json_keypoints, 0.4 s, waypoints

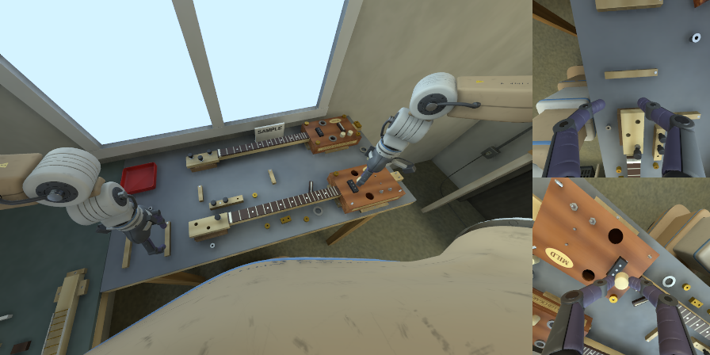R 317 -420 126, 0 0 -100, -58 81 0, 16, tips 0 -16 146, 0 16 146. L 296 250 102, 0 0 -100, 100 0 0, 47, tips 0 32 146, 0 -32 146. Base. Head -14 57. Camera 83 -18 646, 52 -13 -84, -25 -97 0
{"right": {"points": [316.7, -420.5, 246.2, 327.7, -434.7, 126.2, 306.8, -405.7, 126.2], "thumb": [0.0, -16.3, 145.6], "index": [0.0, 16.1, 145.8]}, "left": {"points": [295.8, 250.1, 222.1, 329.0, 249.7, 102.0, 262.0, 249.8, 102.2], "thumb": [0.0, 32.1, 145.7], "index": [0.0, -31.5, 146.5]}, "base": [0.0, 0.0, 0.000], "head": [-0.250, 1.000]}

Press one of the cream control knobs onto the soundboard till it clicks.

{"right": {"points": [287.0, -504.0, 239.4, 293.6, -512.9, 119.5, 281.2, -495.8, 119.4], "thumb": [0.0, -3.8, 140.7], "index": [0.0, -1.7, 138.9]}, "left": {"points": [295.7, 249.6, 222.2, 329.1, 249.3, 102.1, 261.6, 249.4, 102.3], "thumb": [0.0, 32.5, 145.4], "index": [0.0, -32.3, 146.4]}, "base": [0.0, -0.1, 0.000], "head": [-0.249, 1.000]}
